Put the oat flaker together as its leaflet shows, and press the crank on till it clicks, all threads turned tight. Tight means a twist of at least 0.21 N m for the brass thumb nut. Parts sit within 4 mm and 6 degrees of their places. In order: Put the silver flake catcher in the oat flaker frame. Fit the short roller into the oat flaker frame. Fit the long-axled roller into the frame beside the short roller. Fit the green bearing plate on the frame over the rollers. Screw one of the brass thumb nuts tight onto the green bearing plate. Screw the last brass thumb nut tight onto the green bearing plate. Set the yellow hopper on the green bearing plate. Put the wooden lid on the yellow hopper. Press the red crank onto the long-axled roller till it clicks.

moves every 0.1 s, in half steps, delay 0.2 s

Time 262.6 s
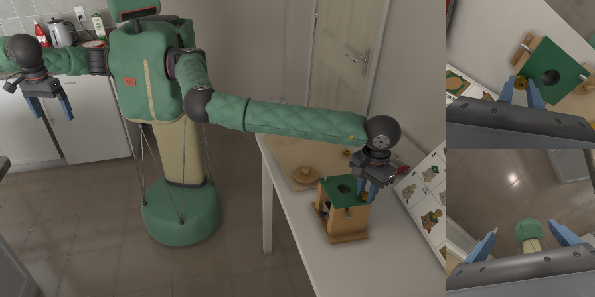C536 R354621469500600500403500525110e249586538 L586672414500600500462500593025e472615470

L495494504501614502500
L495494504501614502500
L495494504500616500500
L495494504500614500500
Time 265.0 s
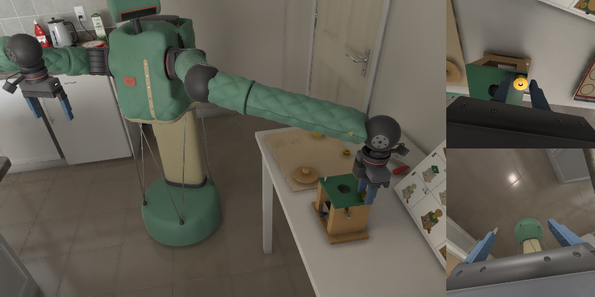C536 R354621469500600500403500525110e249586538 L586672414500600500514500401038e475599474

L498494501499386498500
L498496504500386500500
L498496504500386500500
L498496504500386500500
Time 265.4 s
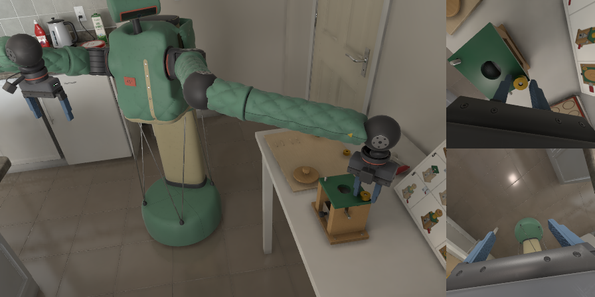C536 R354621469500600500403500525110e249586538 L586672414500600500584500446038e474604472

L497496502500388500500
L500496503500390500500
L498496501500392500500
L498496504500392500500
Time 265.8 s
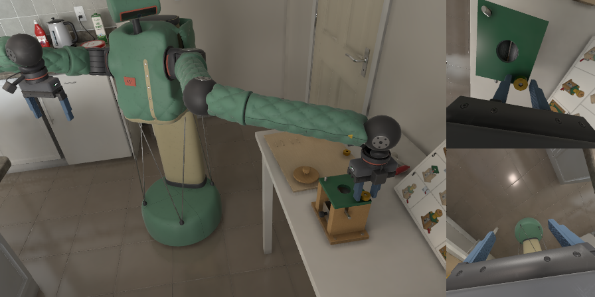C536 R354621469500600500403500525110e249586538 L586672414500600501597500526038e473609471

L498496504500390500500
L498496504500392500500
L500494503500392500500
L498494501500392500500
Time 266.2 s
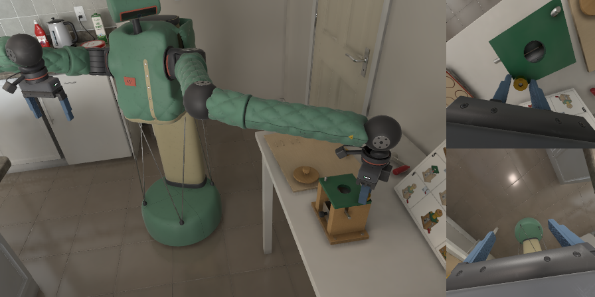C536 R354621469500600500403500525110e249586538 L586672414499600500548500588038e473612471

L497496502500392500500
L498496504502390499500
L500496503500406500500
L500496503500440500500
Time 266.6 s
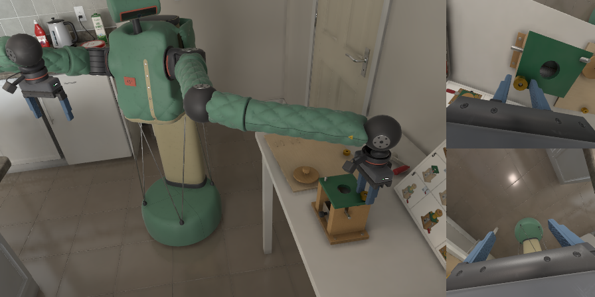C536 R354621469500600500403500525110e249586538 L585672414499600500471500596038e473614470

L498496504500470500476
L497494502500488500500
hold
L498494504
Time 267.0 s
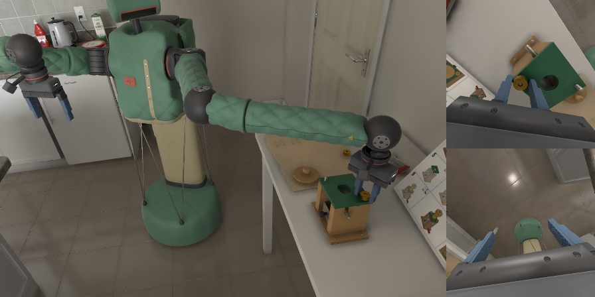C536 R354621469500600500403500525110e249586538 L586672414499600500437500578035e472616470

hold
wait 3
L498494504500544500500
L498494504500588500500
L498494504500606500500
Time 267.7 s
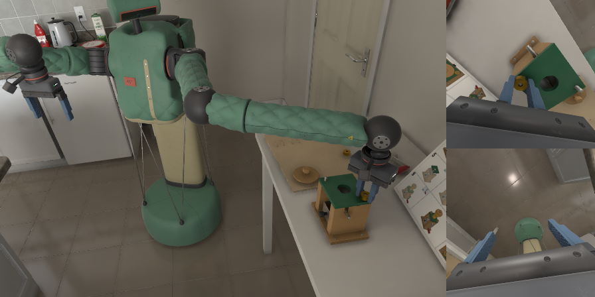C536 R354621469500600500403500525110e249586538 L586672414499600500436500577025e472616470

L498494504500606500500
L498494504500608500500
L498494504500608500500
L498494504500606500500
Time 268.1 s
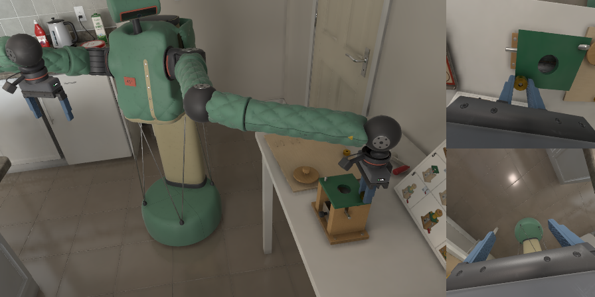C536 R354621469500600500403500525110e249586538 L586672414500600500511500599025e473614470

L498494504500604500500
L498494504500596500500
L497494502500580500500
L497494502500562500500
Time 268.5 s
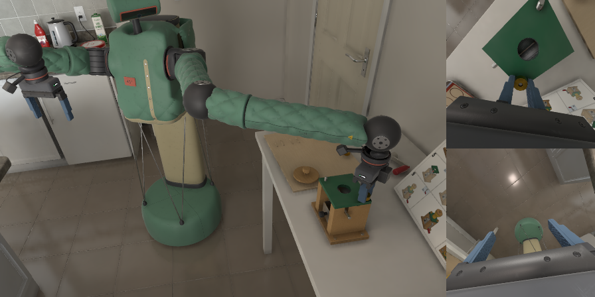C536 R354621469500600500403500525110e249586538 L586672414500600501571500570025e473611471

L497494502500550500500
L498494504500544500500
L498494504500542500500
L498494504500542500500
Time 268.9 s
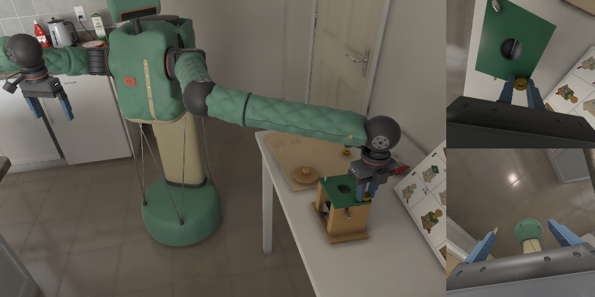C536 R354621469500600500403500525110e249586538 L586672414500600501596500528025e473610471

L497494502500542500500
L497494502500544500500
L498496504500486500500
hold
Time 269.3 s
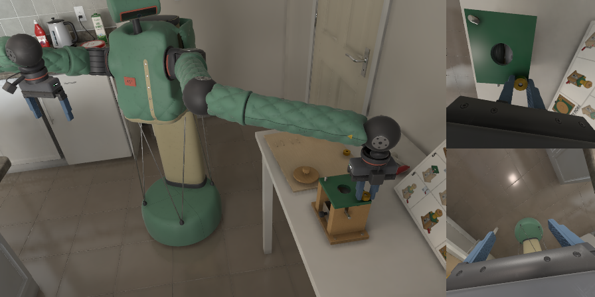C536 R354621469500600500403500525110e249586538 L586672414500600501600500494025e473608471

hold
hold
hold
L498496504500514500500
L498496504500526500500
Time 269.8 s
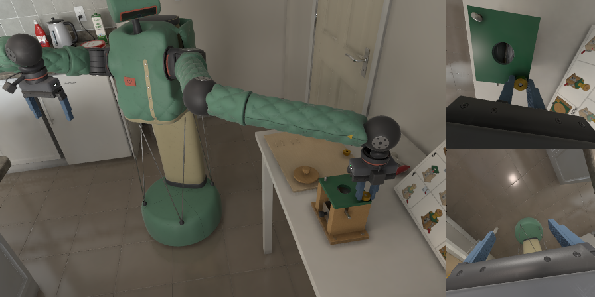C536 R354621469500600500403500525110e249586538 L586672414500600501600500503025e473609471

L498496504500522500500
hold
hold
L497496502500504500513
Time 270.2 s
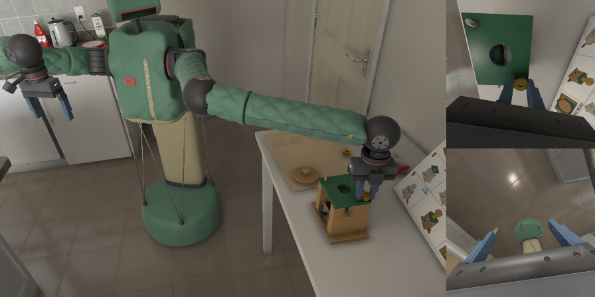C536 R354621469500600500403500525110e249586538 L586672414500600501600500493025e473608472

hold
hold
hold
L500490503
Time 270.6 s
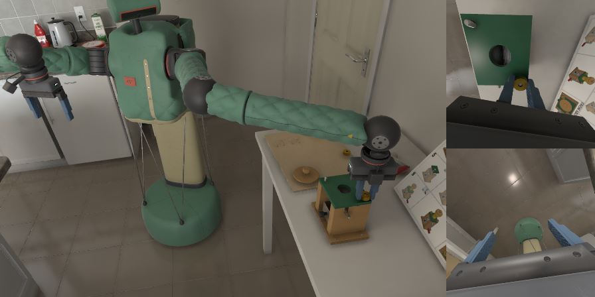C536 R354621469500600500403500525110e249586538 L586672414500600501600500491035e473608472

L500470503
L501446507500496500508
L503428523500474500500
L509422547499446498500
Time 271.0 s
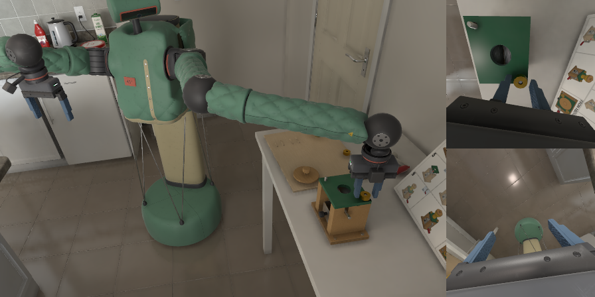C536 R354621469500600500403500525110e249586538 L586669414500600501600500490046e473607472

L518436580499422498500
L526460610500406500500
L531490626500398500500
L532514623500400500500
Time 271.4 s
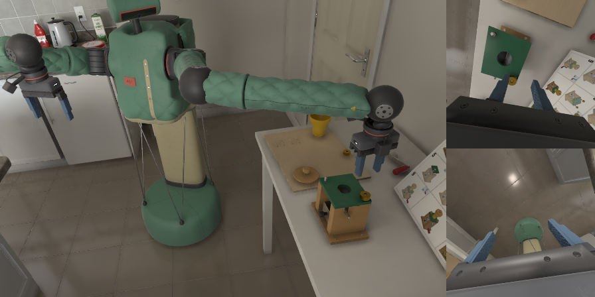C536 R354621469500600500403500525110e249586538 L589656426501600500594499534046e471600473

L529530623500400500500
L527538621500398500500
L526546623502396499500
L526550620502398499500
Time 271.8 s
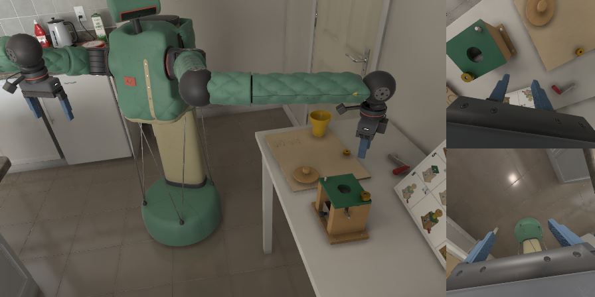C536 R354621469500600500403500525110e249586538 L595660452500600500546500589046e471602473

L524554617500398500500
L521558613500400500500
L519562610501400502500
L519566610500398500500
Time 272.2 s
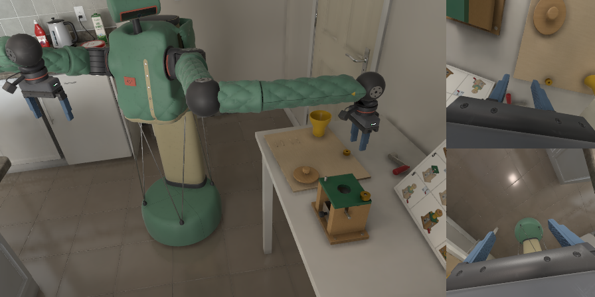C536 R354621469500600500403500525110e249586538 L600670474501600500481500598046e475610471

L517566604500402500500
L514564598500408500500
L510550574500428500500
L506530549502452499500
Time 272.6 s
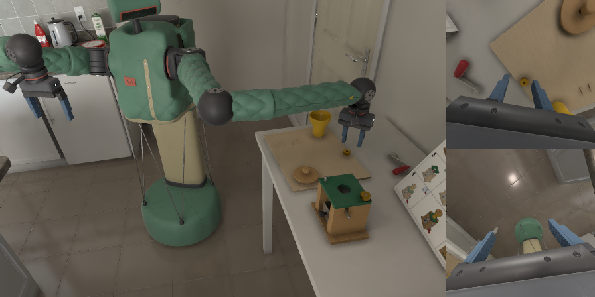C536 R354621469500600500403500525110e249586538 L605687499500600500414500552046e483619472

L500514526501476502500
L499502508
L500496503500500500500
hold
